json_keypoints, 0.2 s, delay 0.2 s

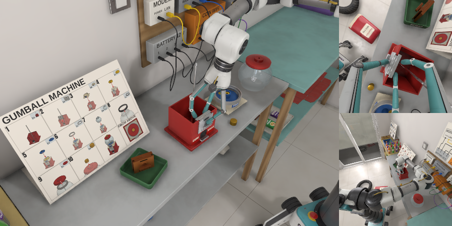R 553 -331 112, 23 -4 -97, 30 -95 10, 42, tips 0 -30 200, 23 12 199, -23 13 199. Base. Camera 913 324 802, -25 -69 -68, -94 33 0
{"arm": {"points": [525.7, -326.7, 228.7, 543.4, -301.7, 108.6, 561.9, -360.4, 115.1], "thumb": [0.0, -30.0, 199.6], "index": [22.6, 12.4, 199.3], "middle": [-22.7, 13.1, 199.1]}, "base": [0.0, 0.0, 0.000]}

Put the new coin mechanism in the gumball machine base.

{"arm": {"points": [525.8, -327.3, 228.6, 544.1, -304.2, 108.7, 561.4, -359.0, 114.7], "thumb": [0.0, -24.9, 199.6], "index": [22.6, 12.4, 199.4], "middle": [-22.7, 13.4, 199.1]}, "base": [0.1, 0.2, 0.000]}
